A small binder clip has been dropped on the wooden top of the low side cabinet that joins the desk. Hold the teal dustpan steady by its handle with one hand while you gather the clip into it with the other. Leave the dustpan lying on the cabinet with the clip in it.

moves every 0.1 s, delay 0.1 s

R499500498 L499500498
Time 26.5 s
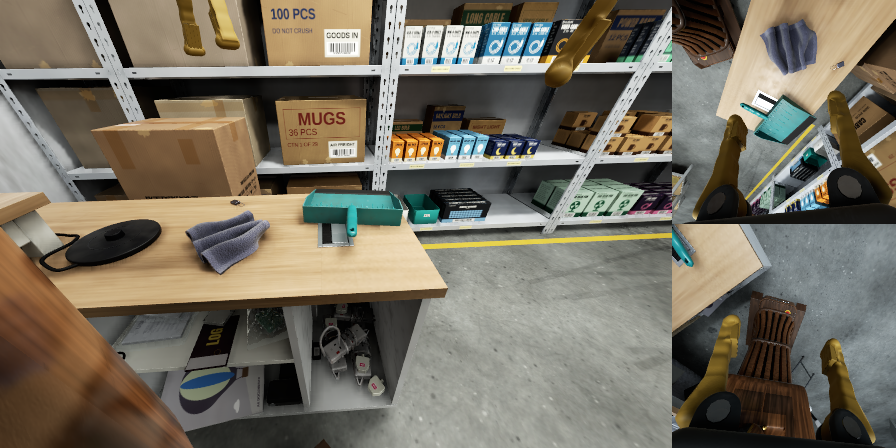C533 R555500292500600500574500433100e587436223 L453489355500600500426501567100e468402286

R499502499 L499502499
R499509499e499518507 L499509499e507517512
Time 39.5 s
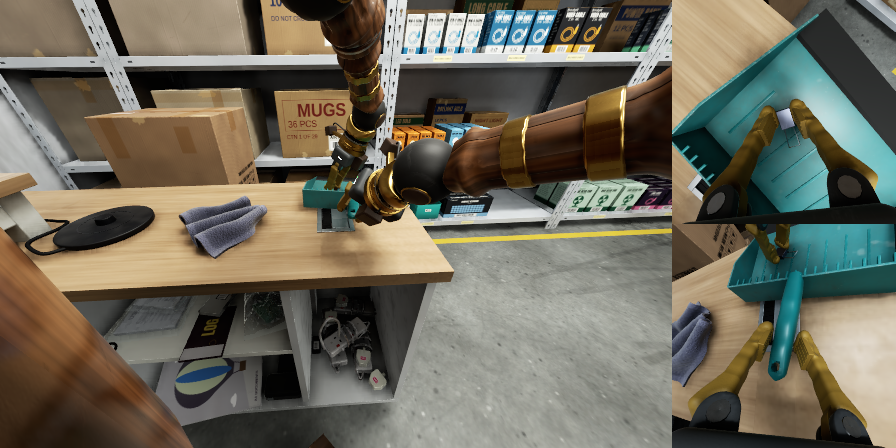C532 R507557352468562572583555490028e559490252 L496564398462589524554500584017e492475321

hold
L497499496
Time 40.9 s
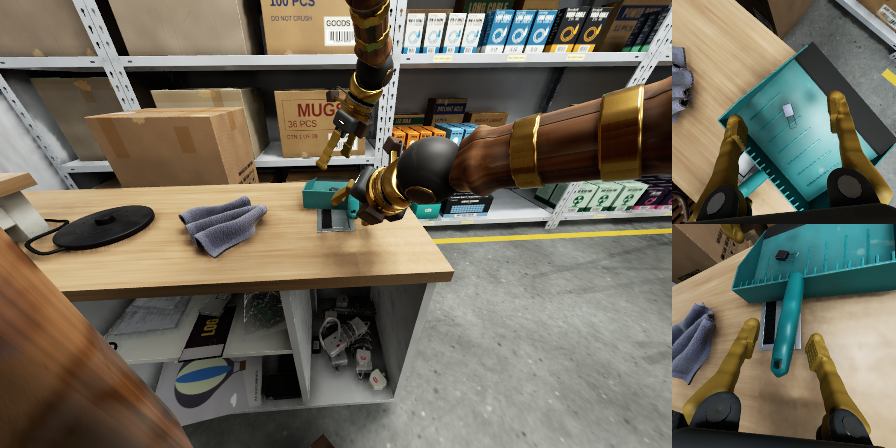C532 R507555351466561572582557490067e560490251 L497544397461589524554500584099e495460317

R510461471500500500524
R510453471500500500500e534470486 L498494497
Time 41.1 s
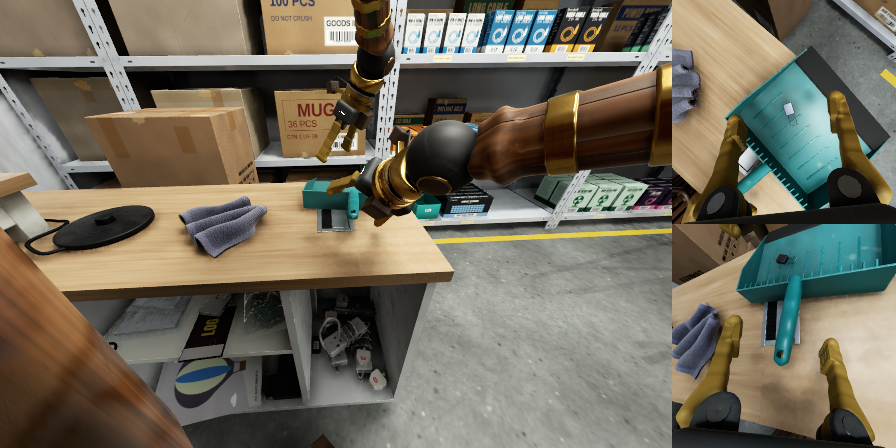C532 R509550347467561572582556489100e565488250 L498540397461589524554500584099e495457317

R508456475
R504466481
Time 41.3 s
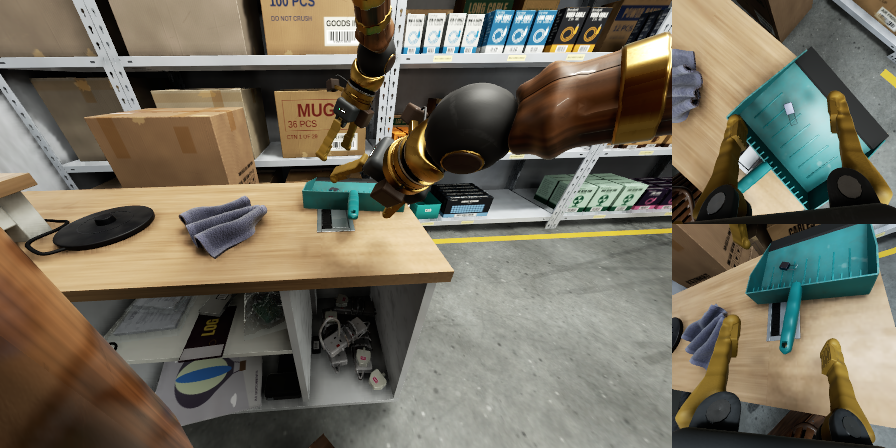C532 R511542343467561572582557490100e572484247 L498540397461589524554500584099e494456317

R501481488
R500491494
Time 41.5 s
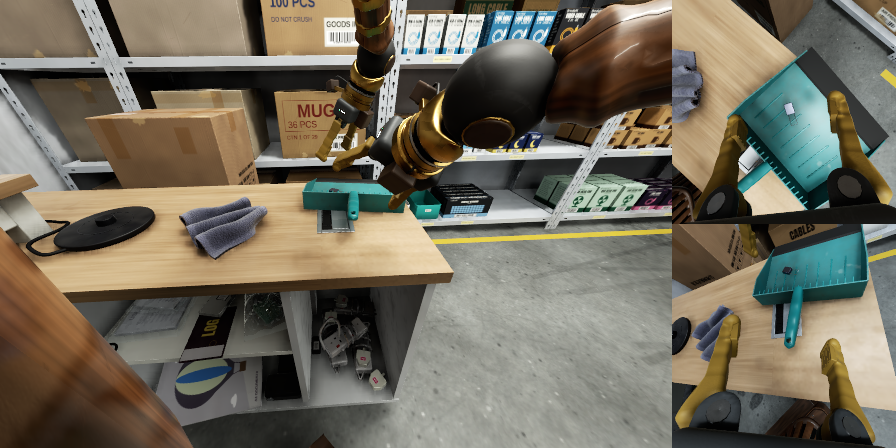C532 R512537340467561572582556489100e576479245 L497540397461589524554501584099e494457317

hold
R499500497 L499499497
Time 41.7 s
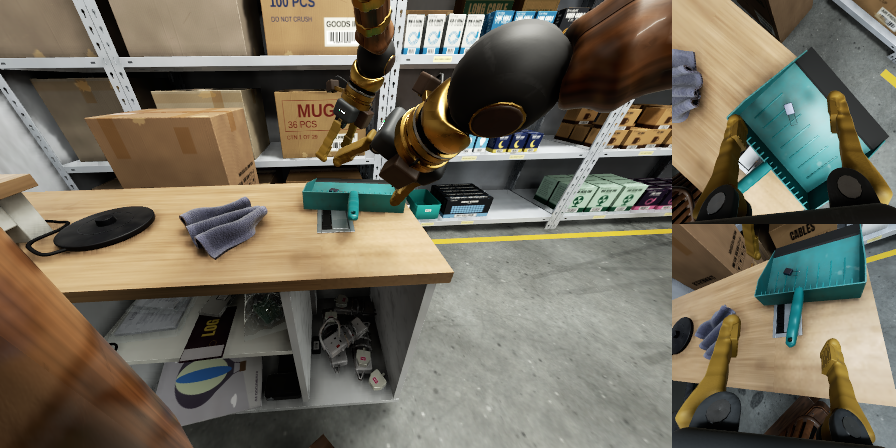C532 R512535339467561572582556489100e577477245 L497540397461589524554500584099e494457317

hold
hold
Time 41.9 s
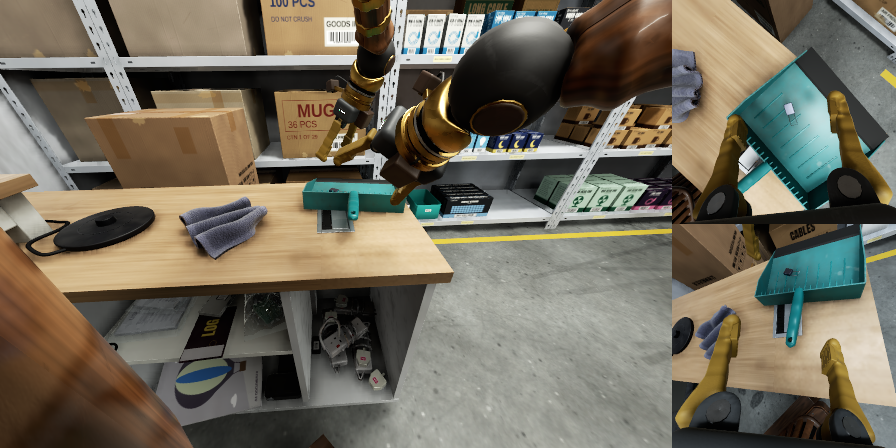C532 R512535339467561572582556490100e577477245 L498540397461589524554500584099e494457317

hold
hold
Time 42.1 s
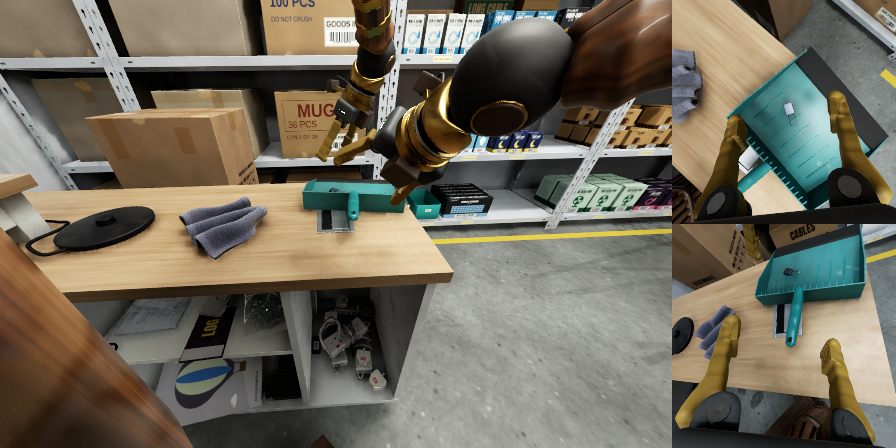C532 R512535339467561572582557490100e577477245 L498540397461589524554500584099e494457317

R498501497
hold
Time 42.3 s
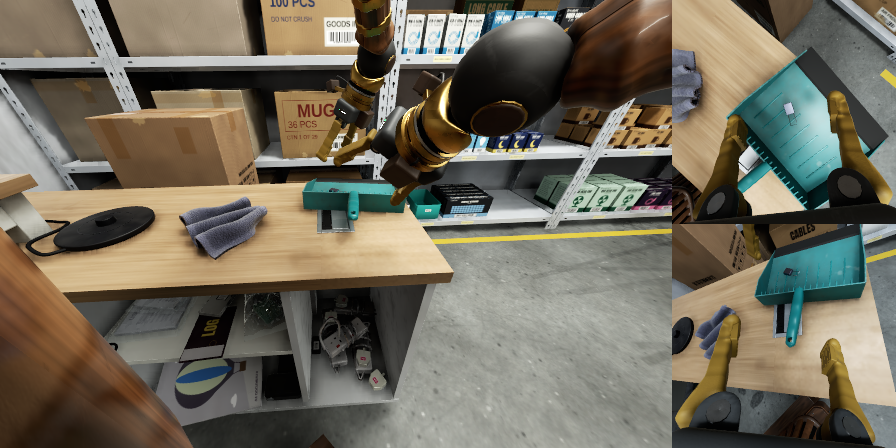C532 R512535339467561572582557490100e577477245 L498540397461589524554500584099e494457317

hold
hold
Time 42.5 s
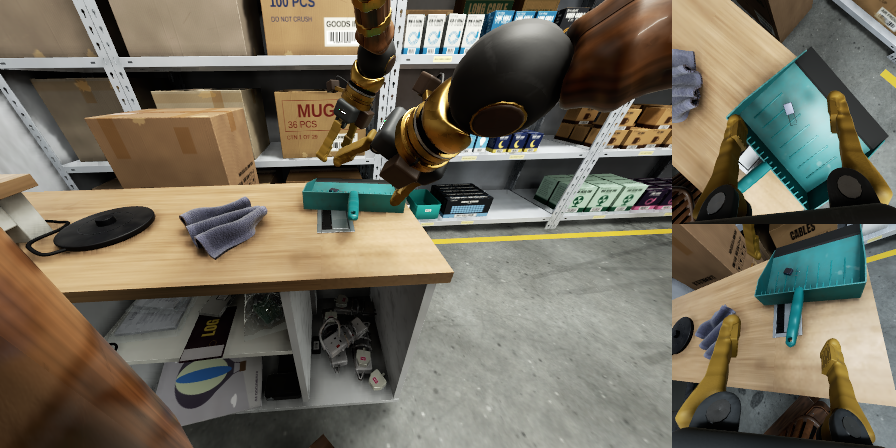C532 R512536339467561572582557490100e577477245 L498540397461589524554500584099e494457317

hold
hold
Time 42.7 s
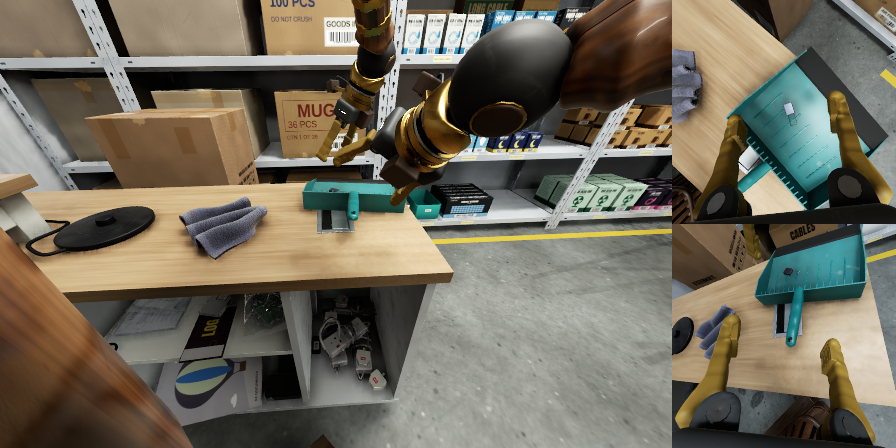C532 R512536339467561572582557490100e577477245 L498540397461589524554500584099e494457317

hold
hold
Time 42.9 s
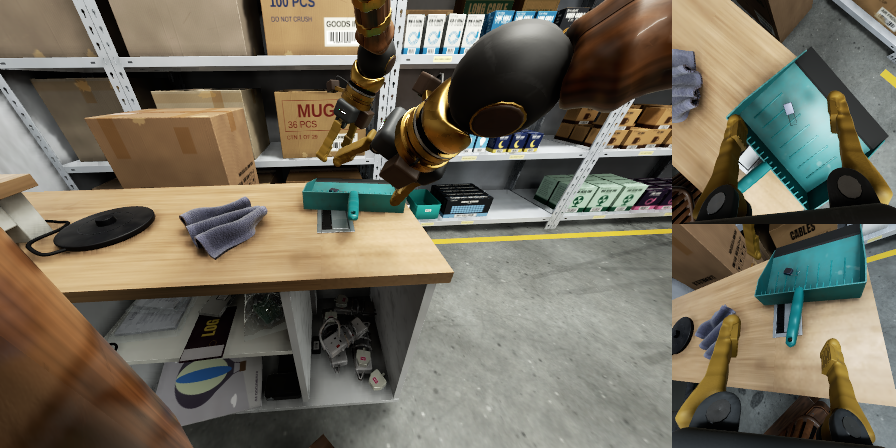C532 R512536339467561572582557490100e577477245 L498540397461589524554500584099e494457317

hold
hold
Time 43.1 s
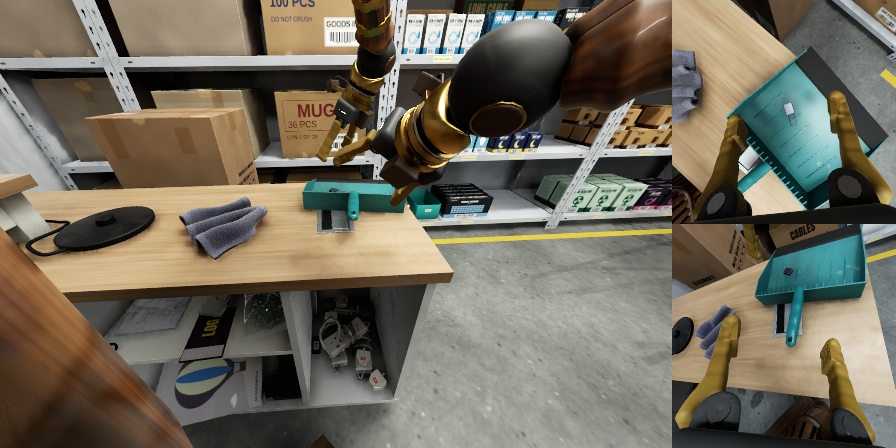C532 R512536339467561572582557490100e577477245 L498540397461589524554500584099e494457317

hold
hold
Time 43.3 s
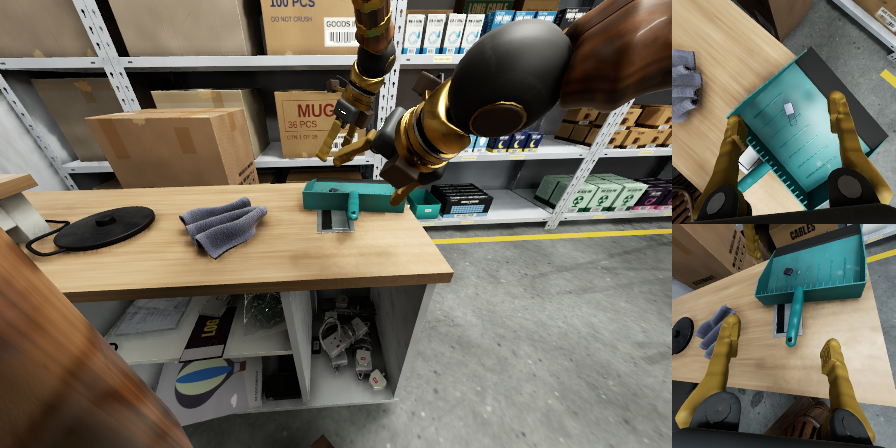C532 R512536339467561572582557490100e577477245 L498540397461589524554500584099e494457317

hold
hold
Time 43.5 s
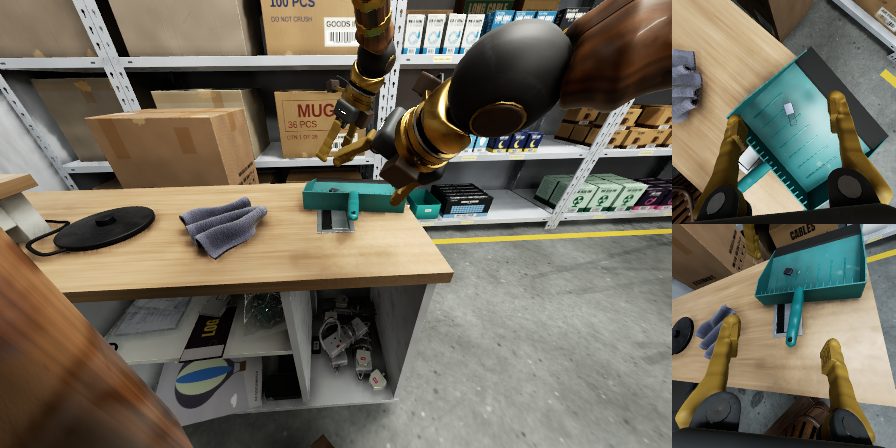C532 R512536339467561572582557490100e577477245 L498540397461589524554500584099e494457317

done
